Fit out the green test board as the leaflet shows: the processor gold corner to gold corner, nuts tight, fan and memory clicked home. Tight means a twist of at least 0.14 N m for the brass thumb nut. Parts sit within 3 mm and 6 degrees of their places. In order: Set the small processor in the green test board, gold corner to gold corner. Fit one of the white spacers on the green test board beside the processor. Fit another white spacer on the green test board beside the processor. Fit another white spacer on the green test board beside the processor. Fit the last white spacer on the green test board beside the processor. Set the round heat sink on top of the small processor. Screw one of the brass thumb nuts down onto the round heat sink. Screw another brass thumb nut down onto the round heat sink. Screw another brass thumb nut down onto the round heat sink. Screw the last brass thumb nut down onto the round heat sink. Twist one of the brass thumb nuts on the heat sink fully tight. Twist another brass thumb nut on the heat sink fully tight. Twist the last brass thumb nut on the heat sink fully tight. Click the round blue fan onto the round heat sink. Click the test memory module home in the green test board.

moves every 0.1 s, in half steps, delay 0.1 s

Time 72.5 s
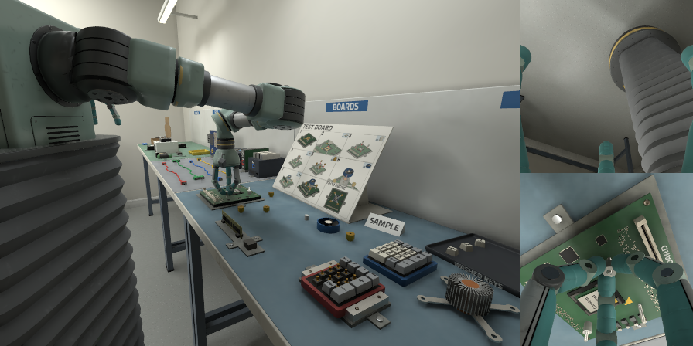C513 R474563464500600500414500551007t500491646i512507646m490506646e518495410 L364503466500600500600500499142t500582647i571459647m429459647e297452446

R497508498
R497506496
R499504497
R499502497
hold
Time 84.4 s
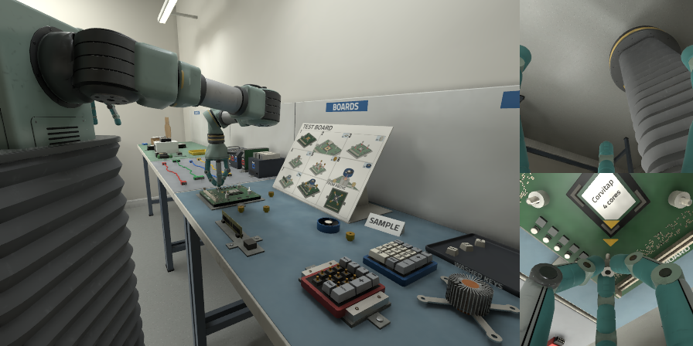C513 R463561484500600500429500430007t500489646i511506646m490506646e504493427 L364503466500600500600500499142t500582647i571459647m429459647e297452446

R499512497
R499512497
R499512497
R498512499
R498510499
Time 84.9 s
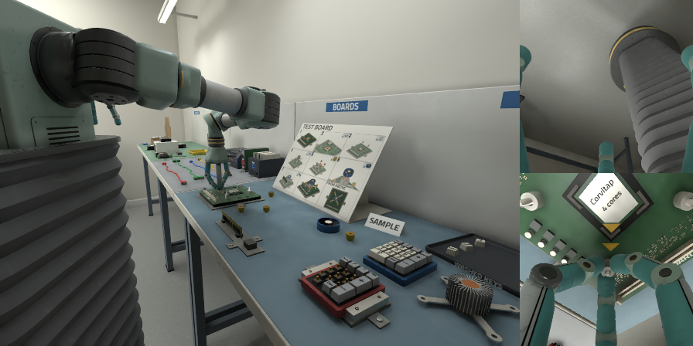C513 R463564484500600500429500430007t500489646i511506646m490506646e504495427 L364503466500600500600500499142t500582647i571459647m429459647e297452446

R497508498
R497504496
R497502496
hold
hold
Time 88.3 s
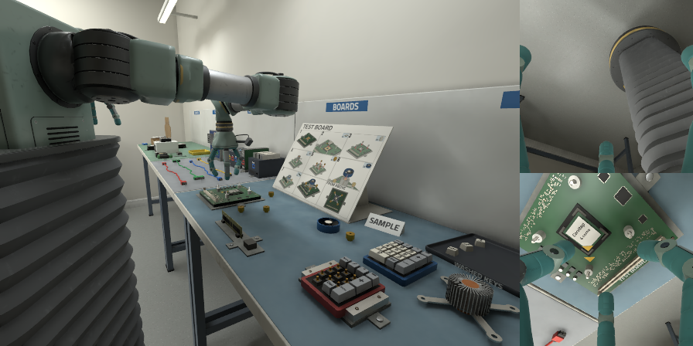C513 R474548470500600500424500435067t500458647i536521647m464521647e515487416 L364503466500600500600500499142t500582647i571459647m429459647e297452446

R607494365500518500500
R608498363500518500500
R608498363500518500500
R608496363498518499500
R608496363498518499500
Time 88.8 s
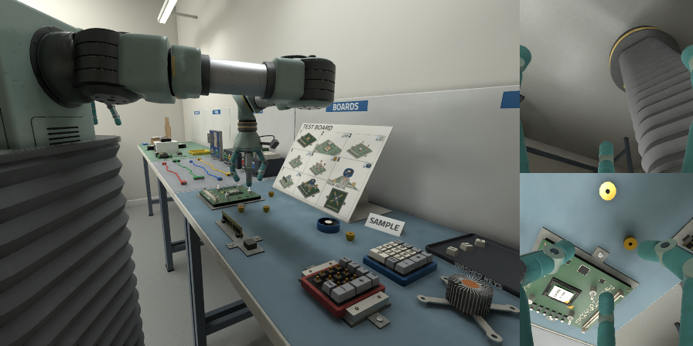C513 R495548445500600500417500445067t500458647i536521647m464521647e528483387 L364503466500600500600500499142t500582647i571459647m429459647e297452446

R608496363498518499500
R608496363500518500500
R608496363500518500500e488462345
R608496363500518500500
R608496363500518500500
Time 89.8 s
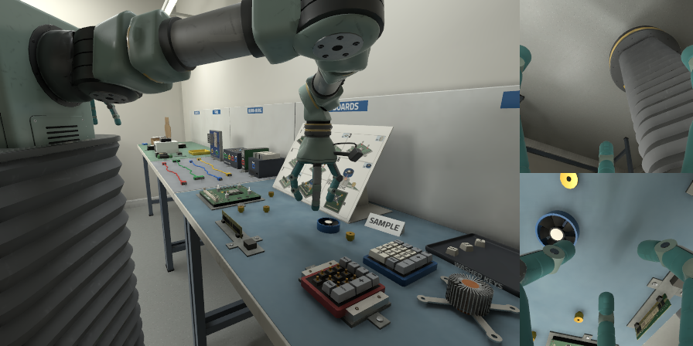C513 R537548394500600500406500466067t500458647i536521647m464521647e524469330 L364503466500600500600500499142t500582647i571459647m429459647e297452446

R610496364501518498500
R608496363501518498500e468490446
R608496363501518498500e477500460
R608496363498518499500e483504472
R608498363498518499500
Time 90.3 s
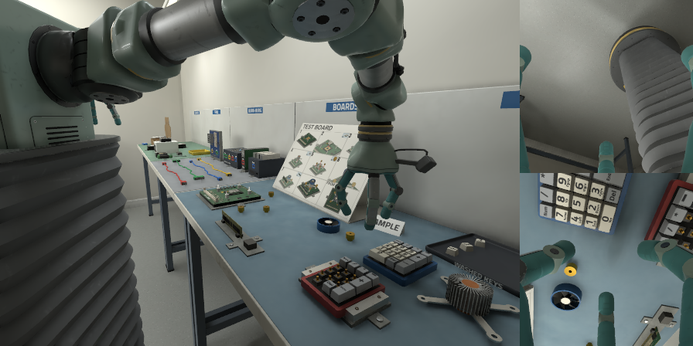C513 R559548369500600500403500477067t500458647i536521647m464521647e517467317 L364503466500600500600500499142t500582647i571459647m429459647e297452446

R607498365498518499500
R597500375501516498500
R584502394501514498500
R565506415499512497500
R549510436
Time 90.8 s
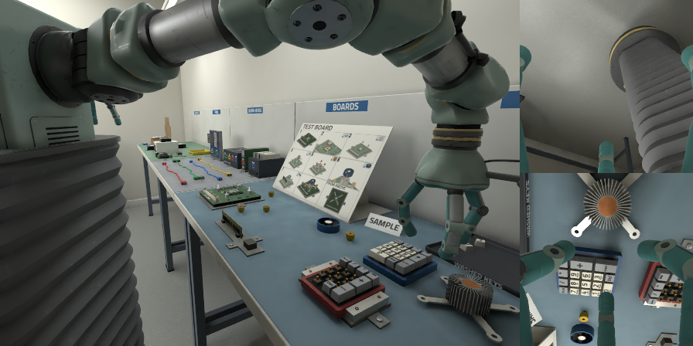C513 R578548346499600500401499488067t500458647i536521647m464521647e517469316 L364503466500600500600500499142t500582647i571459647m429459647e297453446

R531514457498506499500
R519514474
R508510486
hold
hold
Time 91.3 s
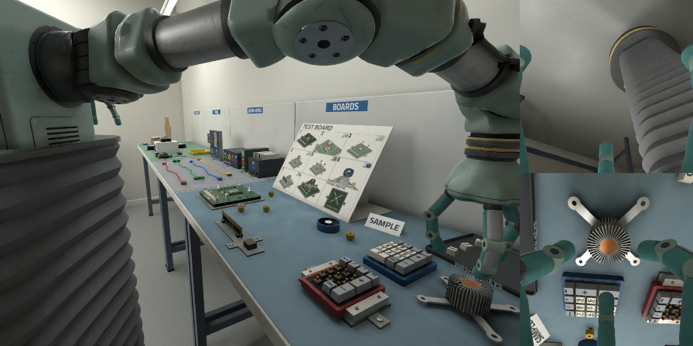C513 R584551339500600499400500491067t500458647i536521647m464521647e519472319 L364503466500600500600500499142t500582647i571459647m429459647e297453446

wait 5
R498496499
hold
hold
R498508495
R499520490
R500542488503500499500e502538501 Le502500501
R500556491
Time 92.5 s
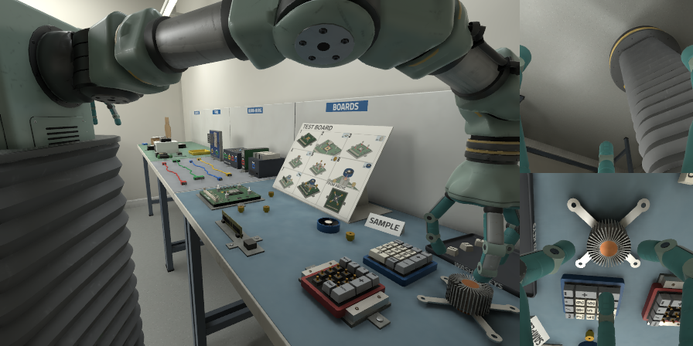C513 R584552339500600499400500491067t500458647i536521647m464521647e519473319 L364503466500600500600500499142t500582647i571459647m429459647e297453446

R499558493
R499552497
R497536496
R497524498
hold
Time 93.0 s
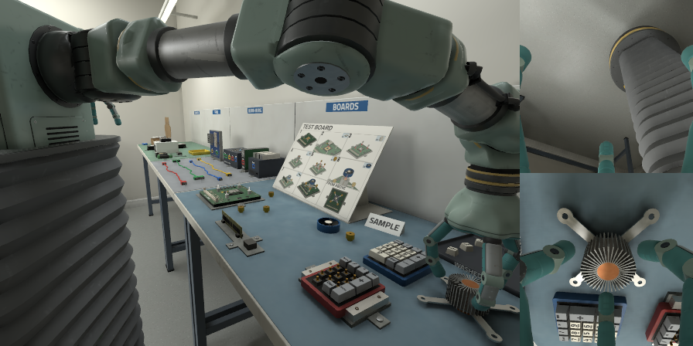C513 R584563338500600500400500491067t500458647i536521647m464521647e520480320 L364503466500600500600500499142t500582647i571459647m429459647e297452446

hold
hold
hold
Rt500504500i496498500m504498500
Rt500505500m505497500
Rt500505500i496498500
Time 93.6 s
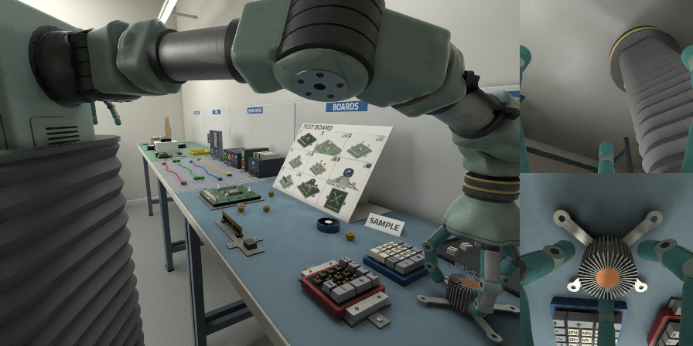C513 R584564338500600500400500491066t500459647i536520647m465520647e520481320 L364503466500600500600500499142t500582647i571459647m429459647e297452446

Rt500505500i496498500m505497500
Rt500505500i496497500m505497500
Rt500505500i496497500m505497500
Rt500505500i496497500m502499500
Rt500501499i498499499m502499499
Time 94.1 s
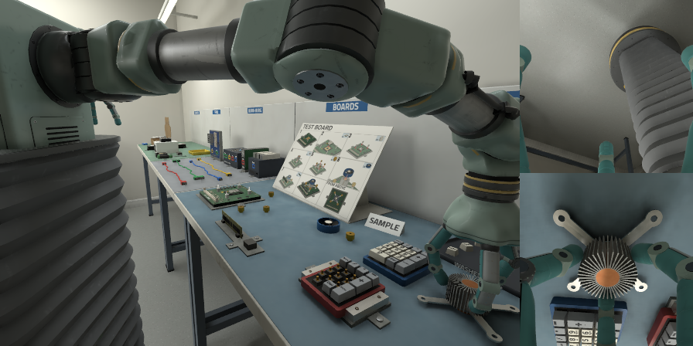C513 R584564338500600500400500491051t500467647i530517647m471516647e520481320 L364503466500600500600500499142t500582647i571459647m429459647e297452446

Rt500509497i488494496m512493495
Rt500517494i478488491m523487490
Rt500522491i472484486m529484485
Rm528485486
hold
hold
Rt500520492
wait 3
R497474498
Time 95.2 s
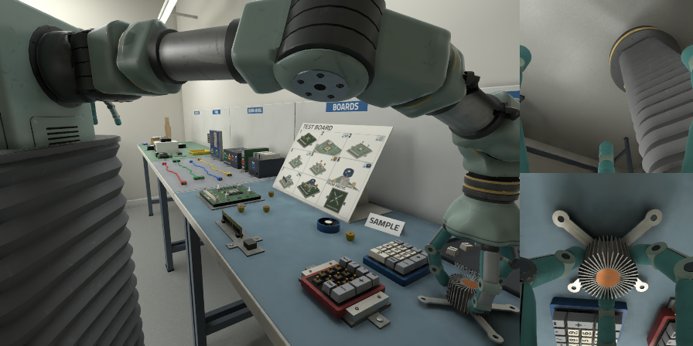C513 R584564338500600500400500491047t500469646i529516646m473516646e520481320 L364503466500600500600500499142t500582647i571459647m429459647e297452446

R494452503
R485426515
R474408531500502500500
R451412560e481442476
R431424587500504500500
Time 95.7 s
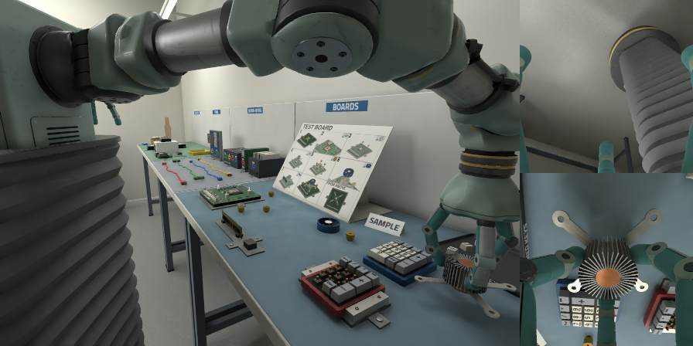C513 R582555340500600500400500492047t500469646i529516646m473516646e519475318 L364503466500600500600500499142t500582647i571459647m429459647e297452446

R415450611
R406470624
R400486630500502500500
R398494631e512496520
R397496632502504501500e519504531
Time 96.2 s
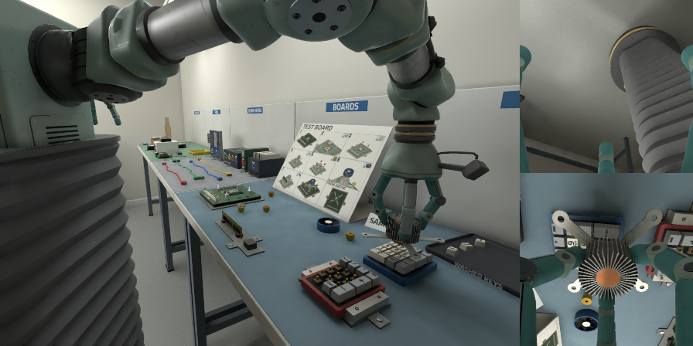C513 R566547362501600500400501493047t500470646i529516646m473516646e516467315 L364503466500600500600500499142t500582647i571459647m429459647e297452446

R398496631i472486487m526484487e524512539
R398494631e532514554
R398494631e536518566
R398496631500502500500
R397496632500504500500
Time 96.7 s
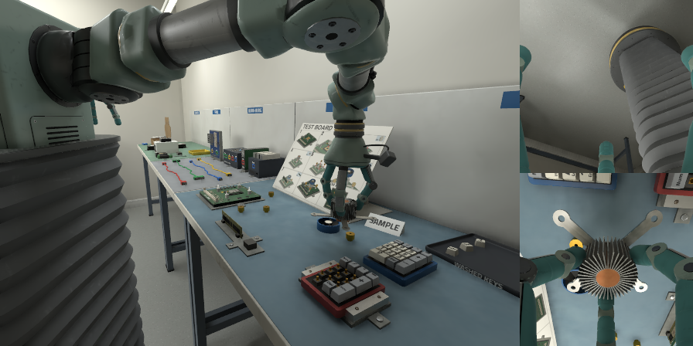C513 R547547387500600500400500495047t500470646i528517646m473515646e521468323 L364503466500600500600500499142t500582647i571459647m429459647e297452446

R398496631
R397496632
R398496631502502501500i473485487m527485487
R398496631502502501500
R398496631502504501500
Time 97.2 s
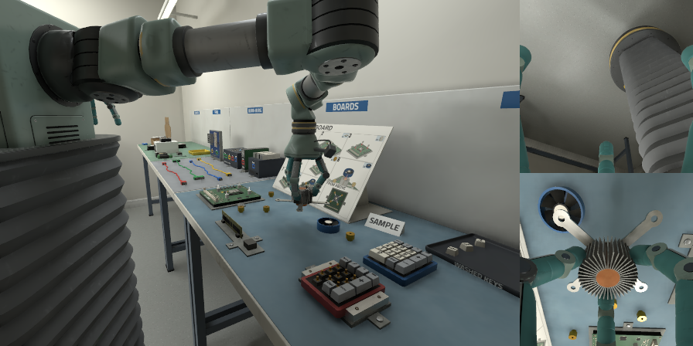C513 R528547412500600500400500497047t500470646i528517646m473515646e528472341 L364503466500600500600500499142t500582647i571459647m429459647e297452446

R398496631
R397494632
R398496631503502499500
R398496631
R398496631503504499500
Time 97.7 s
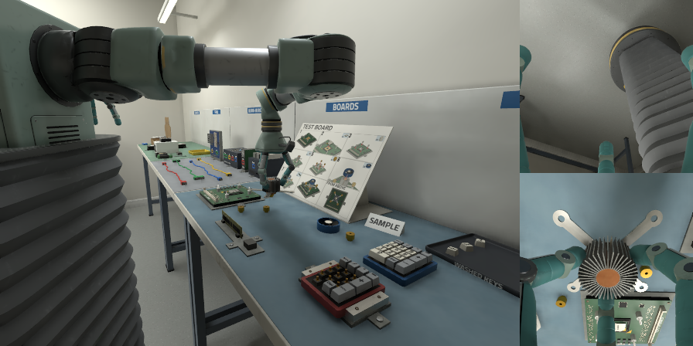C513 R509547438500600500400500499047t500470646i529517646m473515646e531478368 L364503466500600500600500499142t500582647i571459647m429459647e297452446

R398494631e462528667
R397494632500504500500
R398494631i473484486m528486486
R402496626
R412502609500502500500
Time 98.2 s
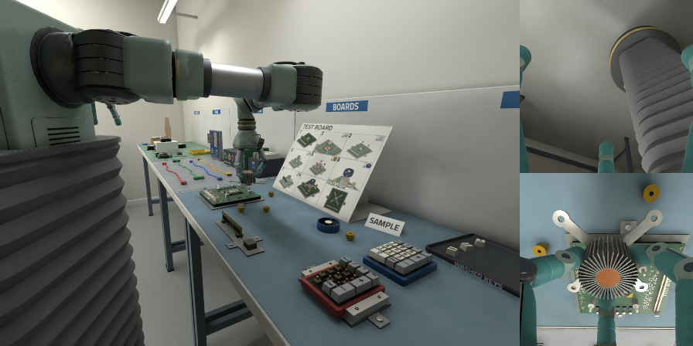C513 R490547463500600500400500501047t500470646i529516646m473516646e525484398 L364503466500600500600500499142t500582647i571459647m429459647e297452446

R426508592
R445514566
R462518543503502499500
R478516522
R490510510
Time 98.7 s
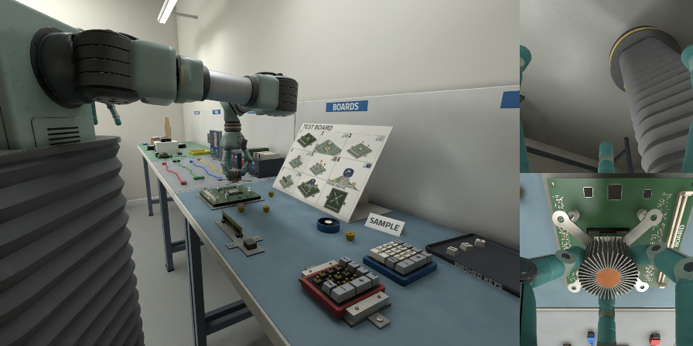C513 R478550478500600500400500502047t500470646i529516646m473516646e514487417 L364503466500600500600500499142t500582647i571459647m429459647e297452446

R495504504
Ri472485486m527485487
hold
hold
hold
R497496496
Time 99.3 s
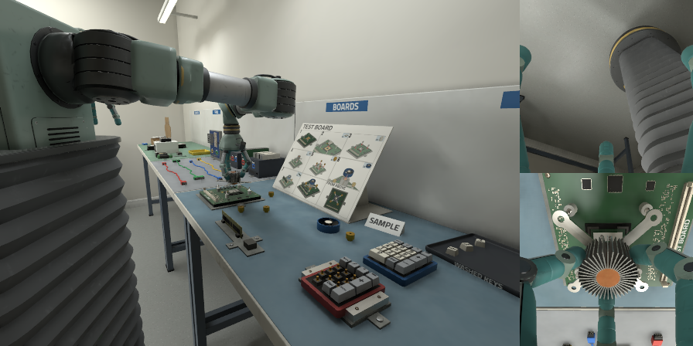C513 R477551480501600501400501502047t500470646i529516646m473516646e513488418 L364503466500600500600500499142t500582647i571459647m429459647e297452446

R497498496499500502500
R498502495
R497506496
R497508496
R499510497
R498510499
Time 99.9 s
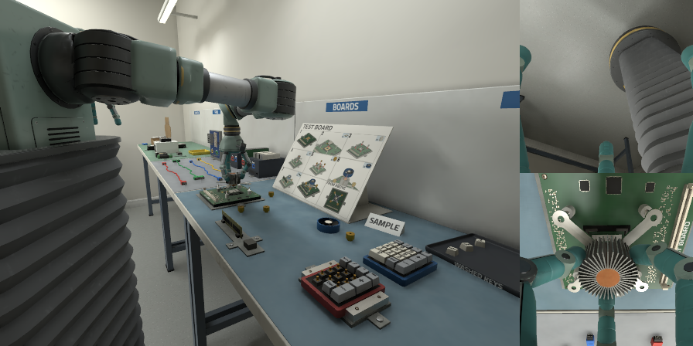C513 R477553479500600500400500502047t500470646i529516646m473516646e513489418 L364503466500600500600500499142t500582647i571459647m429459647e297452446

R498510499
R497510498
R497510496
R497510496
R499510497
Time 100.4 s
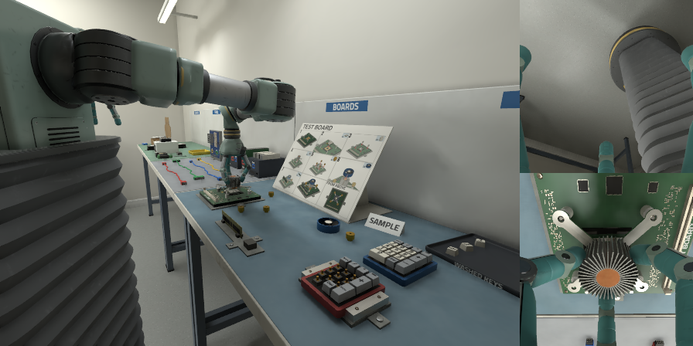C513 R477556479500600500400500502047t500470646i529516646m473516646e513490418 L364503466500600500600500499142t500582647i571459647m429459647e297452446

R498510499
R498508499
R498506499
hold
R497500496
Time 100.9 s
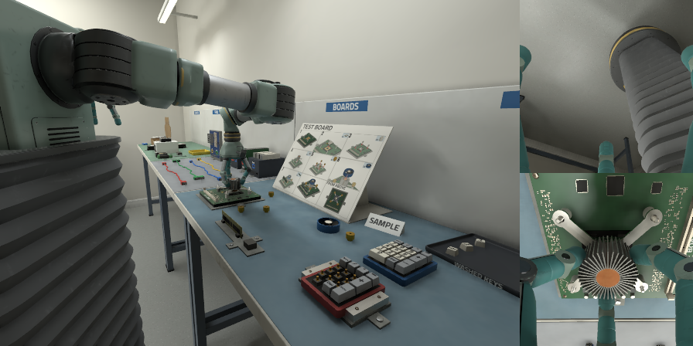C513 R477558479500600500400500502047t500470646i529516646m473516646e513491418 L364503466500600500600500499142t500582647i571459647m429459647e297452446

R497498496
R497498496
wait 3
Ri471486486
R499498497
hold
hold
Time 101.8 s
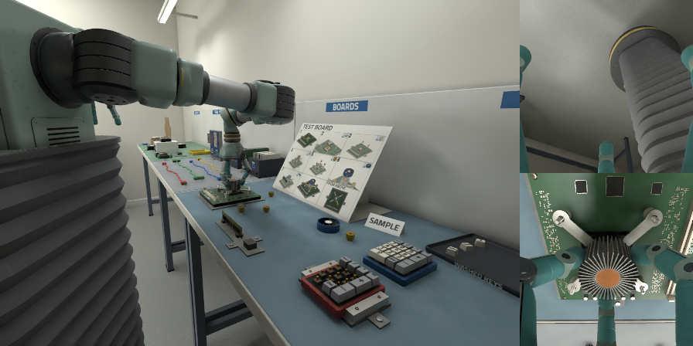C513 R477559479500600500400500502047t500470646i528517646m473516646e513492418 L364503466500600500600500499142t500582647i571459647m429459647e297452446

R499500497t500510497i485492495m515492495
Rt500499500i500499500m501500500
Rt500498500i501501500m499501500
Rt500497500i502501500m498501500
Rt500497500i502502500m497501500
Rt500494500i505503500m495503500
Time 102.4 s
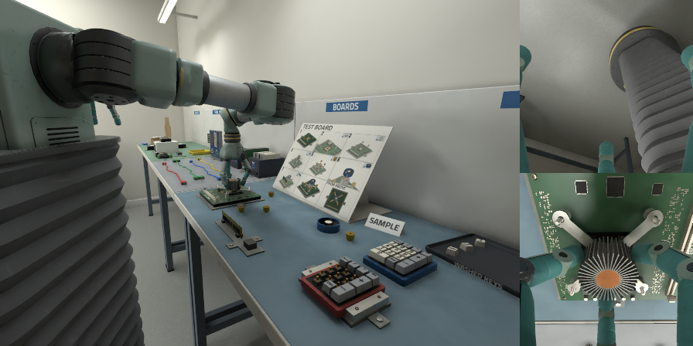C513 R478559479500600500400500502053t500466646i531518646m470517647e513492418 L364503466500600500600500499142t500582647i571459647m429459647e297452446

Ri504502500
Ri502501500
Rt500498500
hold
R497492498
R497482496
R497468496
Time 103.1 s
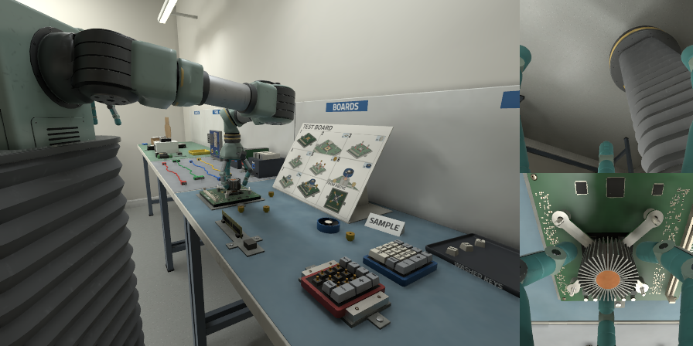C513 R478559479500600500400500502063t500460646i534520646m466520647e513492418 L364503466500600500600500499142t500582647i571459647m429459647e297452446

R499456497
R498450499
R498454499
R497466498
hold
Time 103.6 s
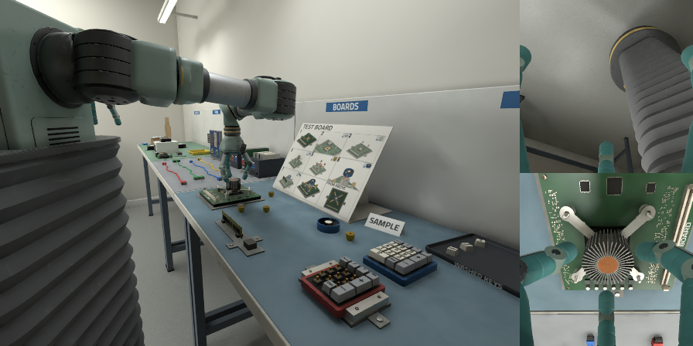C513 R478552479500600500400500502063t500460646i534520646m466520647e513489418 L364503466500600500600500499142t500582647i571459647m429459647e297452446

hold
R499494497t500500501
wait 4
R497496498
hold
hold
R510488485t500509500i493496500m507496500
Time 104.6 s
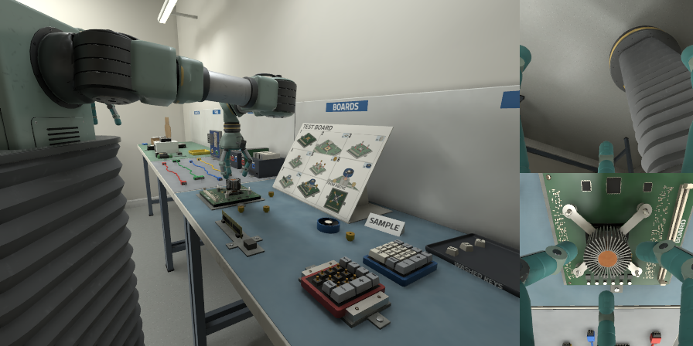C513 R478550479500600500400500502063t500460647i534520646m466520647e513488418 L364503466500600500600500499142t500582647i571459647m429459647e297452446

R525480471t500513500i490494500m511494500
R548478447500492500500t500513500i490494500m511494500
R567482425500480500500t500506500i491495500m505497500
R587488402500462500500t500504500i496497500m505497500
R602492387498446499500t500502499i499499499m502499499
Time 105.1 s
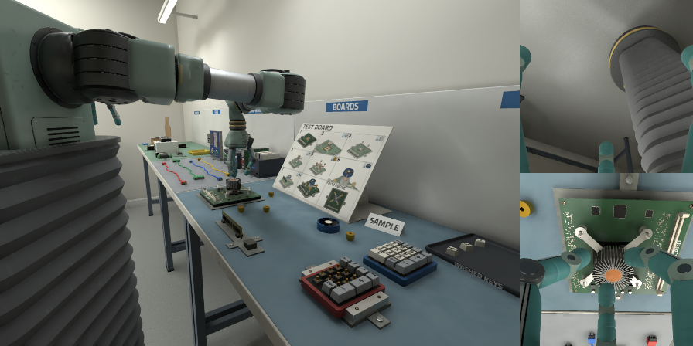C513 R485548472500600500400500497037t500474647i523514647m476514647e518486411 L364503466500600500600500499142t500582647i571459647m429459647e297452446

R611496379498436499500t500508497i493496497m509495497
R614496373498432499500t500501500i499499500m501499500
R615498372500430500500
R615496372500430500500
R615496372500430500500
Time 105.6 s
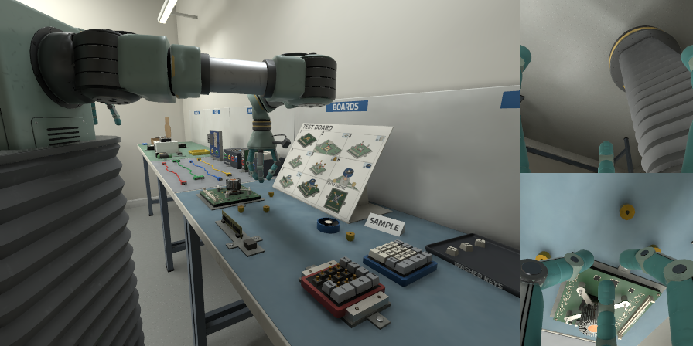C513 R506547449500600500410500457030t500477647i520512646m480512646e529482386 L364503466500600500600500499142t500582647i571459647m429459647e297452446

R615496372498430499500
R615498372498430499500
R616498370498430499500
R616496370500428500500
R618496371501428498500e483472390
